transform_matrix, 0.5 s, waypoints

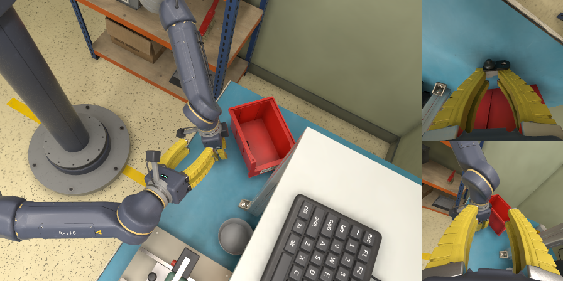R 725 -122 231, 19 95 -25, 92 -8 39, 58. L 764 -12 14, 32 1 -95, -44 89 -14, 17. Camera 832 -434 1012, -10 41 -91, 91 40 8
right matrix: -0.346 0.919 0.189 0.725 0.300 -0.083 0.950 -0.122 0.889 0.385 -0.247 0.231; gripper: 0.058
left matrix: -0.842 -0.437 0.316 0.764 -0.458 0.889 0.009 -0.012 -0.285 -0.137 -0.949 0.014; gripper: 0.017

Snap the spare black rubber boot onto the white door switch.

right matrix: -0.346 0.919 0.189 0.725 0.300 -0.082 0.950 -0.122 0.889 0.385 -0.247 0.231
left matrix: -0.842 -0.437 0.317 0.764 -0.458 0.889 0.008 -0.012 -0.285 -0.138 -0.948 0.011; gripper: 0.032
